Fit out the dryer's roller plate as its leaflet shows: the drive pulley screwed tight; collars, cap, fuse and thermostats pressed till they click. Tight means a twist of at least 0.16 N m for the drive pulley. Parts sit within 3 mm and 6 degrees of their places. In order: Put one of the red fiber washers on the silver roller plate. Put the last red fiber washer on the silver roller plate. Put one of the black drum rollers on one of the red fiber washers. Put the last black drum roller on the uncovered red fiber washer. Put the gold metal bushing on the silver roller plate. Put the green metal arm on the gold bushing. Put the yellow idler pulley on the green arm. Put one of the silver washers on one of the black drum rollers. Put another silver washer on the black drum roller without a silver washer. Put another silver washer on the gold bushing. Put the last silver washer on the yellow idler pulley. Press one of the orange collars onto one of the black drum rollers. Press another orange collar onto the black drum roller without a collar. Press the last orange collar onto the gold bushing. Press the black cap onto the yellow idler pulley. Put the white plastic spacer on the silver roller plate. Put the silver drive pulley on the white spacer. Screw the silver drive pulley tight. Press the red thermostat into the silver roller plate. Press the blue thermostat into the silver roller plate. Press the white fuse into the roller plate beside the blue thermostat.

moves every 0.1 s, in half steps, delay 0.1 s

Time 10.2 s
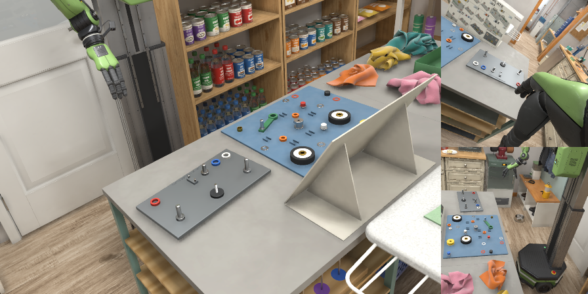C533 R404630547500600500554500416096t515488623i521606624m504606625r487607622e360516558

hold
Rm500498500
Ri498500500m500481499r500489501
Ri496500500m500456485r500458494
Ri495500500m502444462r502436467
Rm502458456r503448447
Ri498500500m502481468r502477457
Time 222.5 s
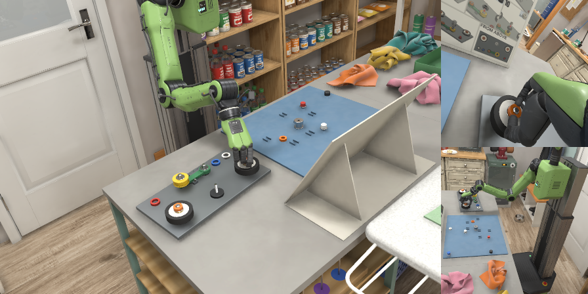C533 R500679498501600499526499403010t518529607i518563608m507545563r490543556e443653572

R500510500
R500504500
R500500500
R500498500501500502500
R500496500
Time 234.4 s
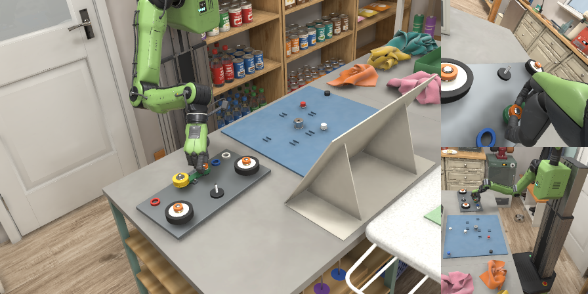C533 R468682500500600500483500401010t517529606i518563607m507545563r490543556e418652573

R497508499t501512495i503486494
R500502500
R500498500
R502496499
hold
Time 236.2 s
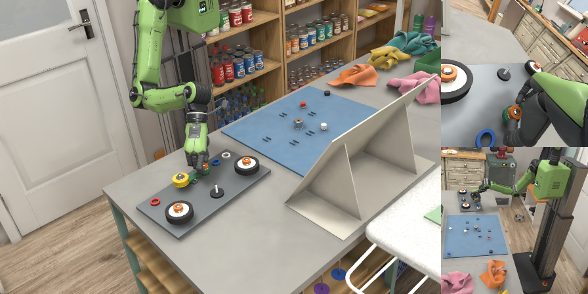C533 R468681500500600500483500401019t517523606i517570608m507543572r490540564e418652573

R501462502500508500500r500500502
R506436506m500500501
R519420516500500500500
R537430529501488502500
R550460539501474502500
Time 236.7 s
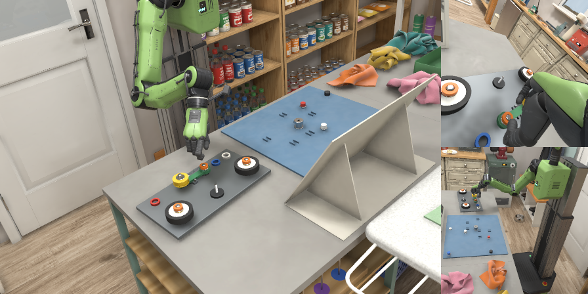C533 R472667503500600500483500402019t517523607i517571608m507543574r490540566e423650569

R556488545500464500500
R558500549500460500500
R559502550500460500500
R562500551502460499500
R564500550502462499500
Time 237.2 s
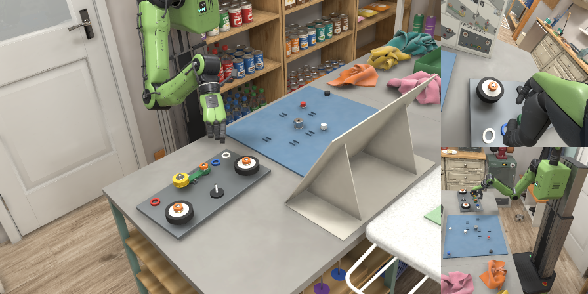C533 R485665514500600500513500401019t517523607i517571608m507543574r490540566e429654574

R565500552502462499500
R565502552500460500500
R566500553500460500500
R566500553500462500500
R566500553502464499500
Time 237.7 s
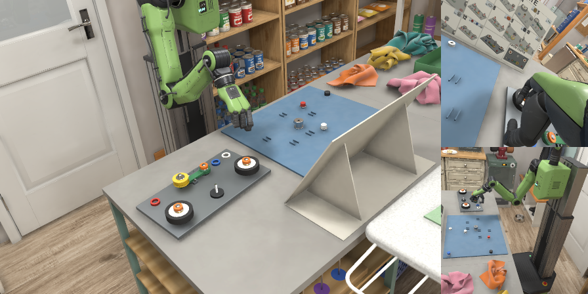C533 R501665527500600500546500411019t517523607i517571608m507543574r490540566e441659584

R551500541502472499500
R527500521500484500500
hold
hold
hold
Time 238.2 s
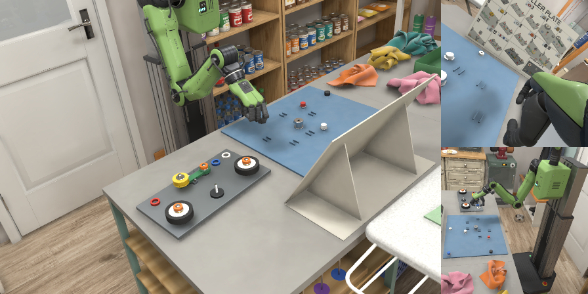C533 R509665533499600500561500420019t517523607i517571608m507543574r490540566e450660591

R501500502 B500500506
B500500517
B500500530
R501500502 B500500541
B500500552
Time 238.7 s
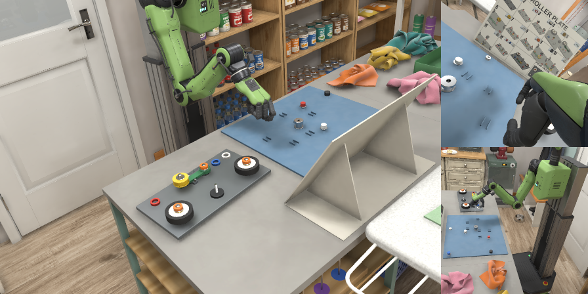C533 R516665537500600500565500424019t517523607i517571608m507543574r490540566e453660591

R503500501 B500500562
B500500569
B500500575
B500500580
B500500583
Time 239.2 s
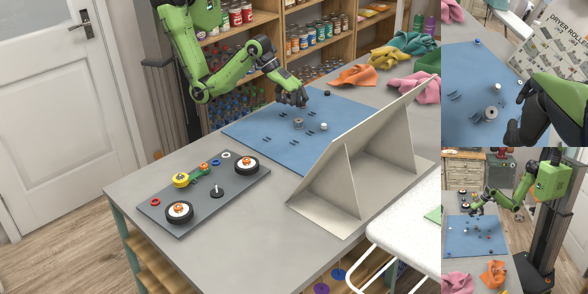C533 R543665555500600500581500441019t517523607i517571608m507543574r490540566e468660592

R500500502 B500500582
B500500580
B500500577
B500500572
B500500565
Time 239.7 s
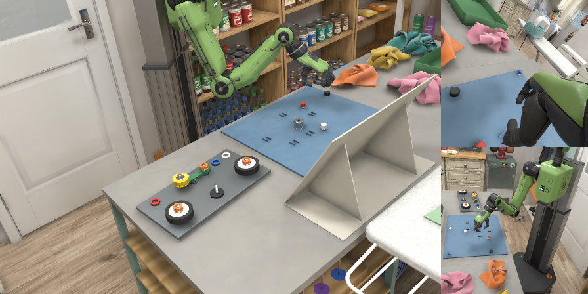C533 R569665585500600500594500467019t517523607i517571608m507543574r490540566e486660599

B500500556
B500500546
R498500500 B500500535
B500500522
B500500510
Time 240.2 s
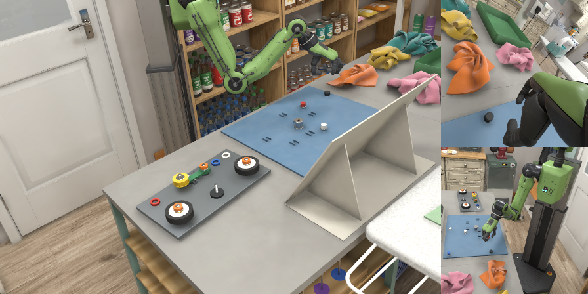C533 R579665606500600500599500484019t517523607i517571608m507543574r490540566e497660606

R500498498
hold
R500500500
hold
hold
hold
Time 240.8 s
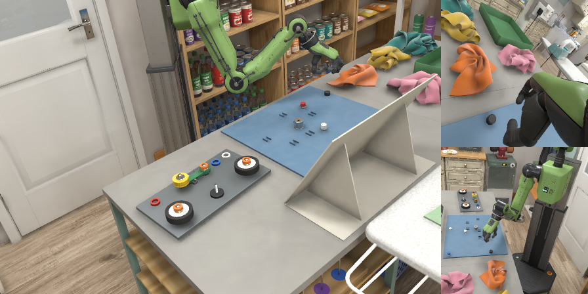C533 R580665606500600500599500484019t517523607i517571608m507543574r490540566e497660607

R506536511500494500500
R512574521500490500500
R510596521500490500500
R505592513500494498500
R501570506
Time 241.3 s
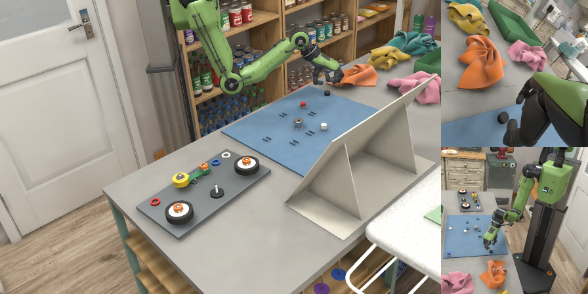C533 R582680610499600500600501490019t517523607i517571608m507543574r490540566e493662610

R502542502
R502518502
R500506502
hold
hold
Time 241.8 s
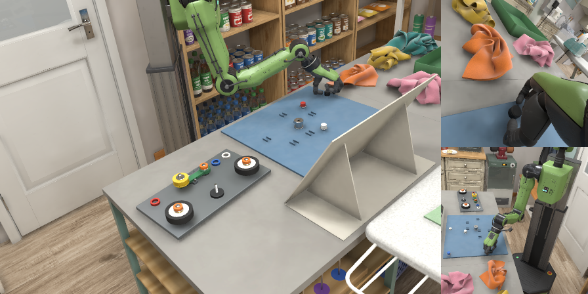C533 R582688610500600500600500491019t517523607i517571608m507543574r490540566e488663611

Rt501504500i501496500
Rt501505500i501495500
R500500500i501495500
Ri500495500
Ri500495500
Rt500502500i500495500
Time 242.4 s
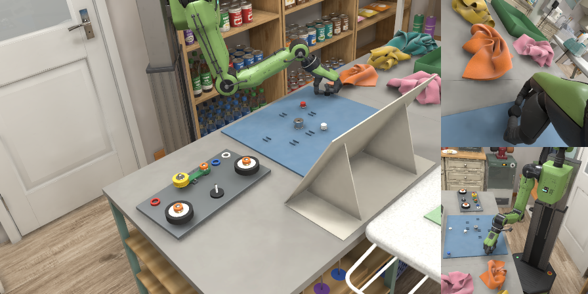C533 R582688610500600500600500491011t518528607i518565608m507543574r490540566e488663611

Ri500499500
Rt500501499i501498499
Rt500503498i501496498m500500497r500500497
Rt500505497i501494497
Rm500500497r500500497
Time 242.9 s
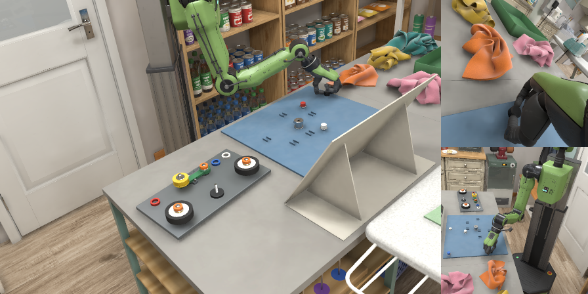C533 R582688610500600500600500491009t518529607i518562608m507543574r490540566e488663611

Rt501506498i501493497m500500497r500500497
Rm500500497r500500497
Rm500500497r500500497
Rm500500497r500500497
hold
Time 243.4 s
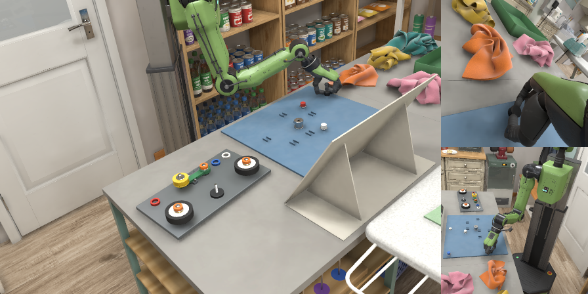C533 R582688610500600500600500491008t518530607i518562608m507544568r490540560e488663611

Rm500500497r500501497
hold
hold
Ri501492497m500501498r500501499
hold
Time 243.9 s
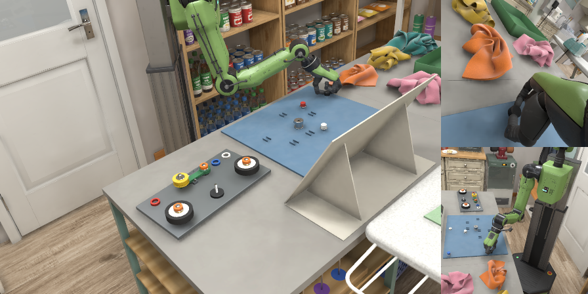C533 R582688610500600500600500491008t518530607i518562608m507544565r490541557e488663611

hold
R500490502t500505497r500501499
R500476502
R502450500
R501428496
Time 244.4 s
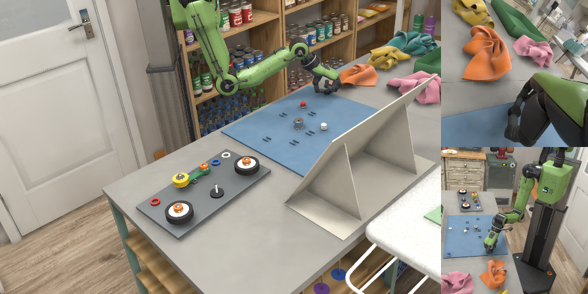C533 R582686610500600500600500491008t518530607i518562608m507545563r490543555e489663611

R500418482500508500500
R498424463500518500500
R496450440500528502500
R497480426500534502500
R497496420500536500500
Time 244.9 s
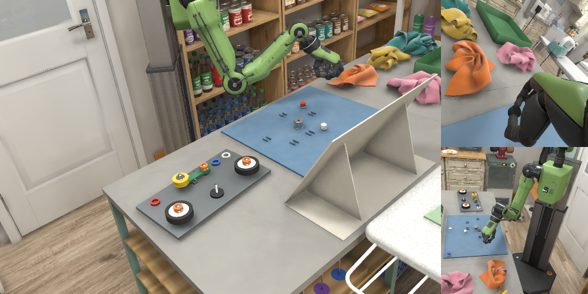C533 R581668603500600500598500480008t518530607i518562608m507545563r490543555e496660605

R495500419500536500500
R495500419500536500500
R495500419498536500500
R495498419498536500500
R495500419500536502500
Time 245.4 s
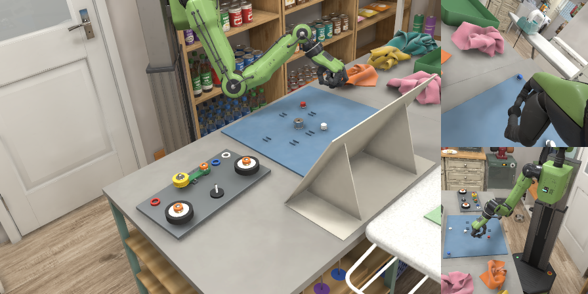C533 R580668583500600500586500450008t518530607i518562608m507545563r490543555e495657588

R494500421500536500500
R494500421500536500500
R494498423498536500500
R494498421500536500500
R494498423500536500500
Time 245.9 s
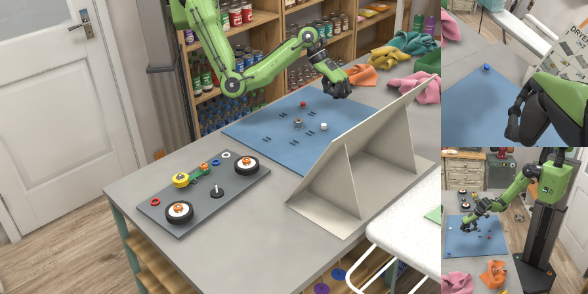C533 R579668563500600500566500424008t518530607i518562608m507545563r490543555e496651576

R494498423500536500500
R494498423500534500500
R495498429498532500500
R495500454500520500500
hold
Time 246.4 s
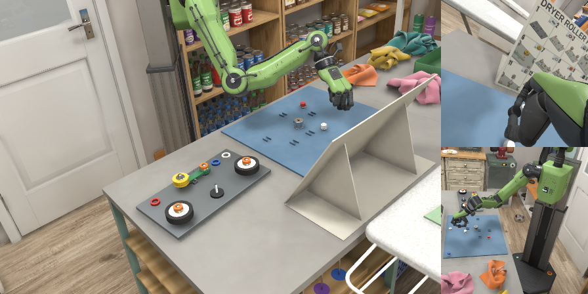C533 R578668543500600500537500407008t518530607i518562608m507545563r490543555e498645567

R498498498
hold
hold
R498500500500500500500
B500500498
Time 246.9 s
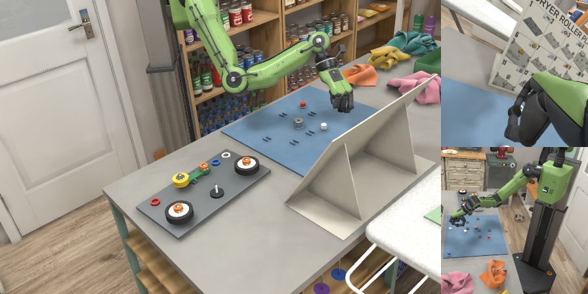C533 R578668542500600500536500407008t518530607i518562608m507545563r490543555e498644567

B500500491
B500500479
R498500498 B500500466
R498500498500500500500 B500500456
B500500447
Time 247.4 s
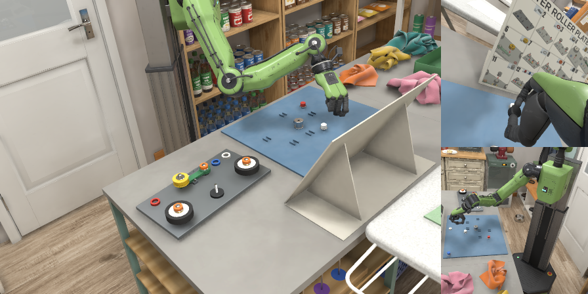C533 R572668535500600500531500405008t518530607i518562608m507545563r490543555e493644564

B500500438
R500500500 B500500430
R498500500 B500500425
B500500421
R498498500 B500500418
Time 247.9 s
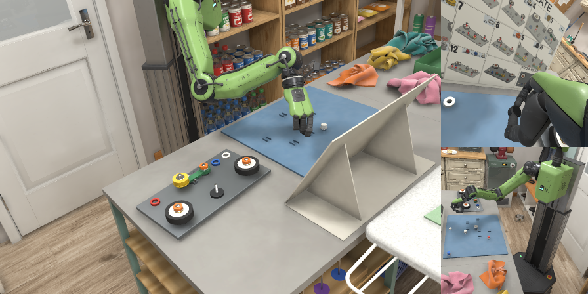C533 R537668509500600500506500400008t518530607i518562608m507545563r490543555e465644557

B500500416
B500500416
R500500500500500500500 B500500418
B500500422
B500500428
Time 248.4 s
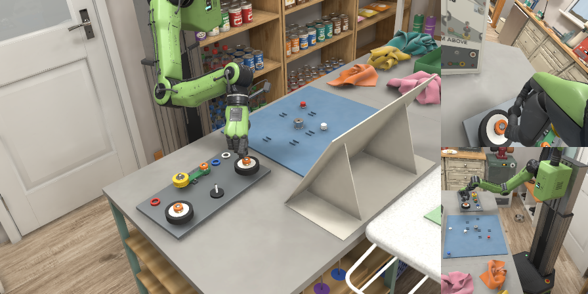C533 R489668491500600500476500403008t518530607i518562608m507545563r490543555e435644558

B500500434
B500500442
B500500451
R501498502 B500500462
B500500473
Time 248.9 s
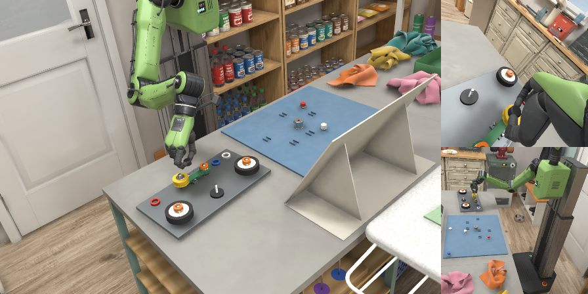C533 R453668488500600500456500410008t518530607i518562608m507545563r490543555e416644563

R503500500 B500500484
R503500500t499505498i502492496
hold
hold
hold
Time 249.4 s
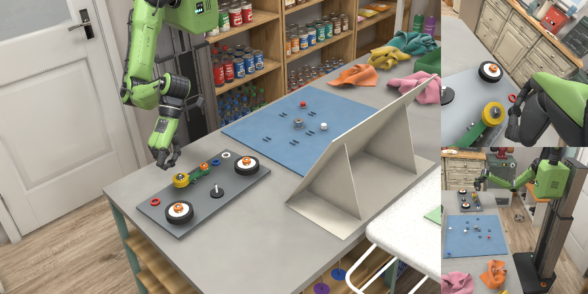C533 R447668488500600500453500412008t517530607i519562608m507545563r490543555e414644564

hold
R511502492500492500500
R524508485500484500500
R527516482500482500500
R520522487500486500500
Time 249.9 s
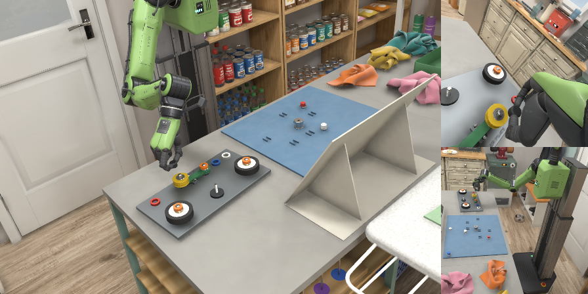C533 R449668486500600500457500410008t517530607i519562608m507545563r490543555e416645564

R510522493500492500500
R503516498500496500500
R500510500
hold
hold
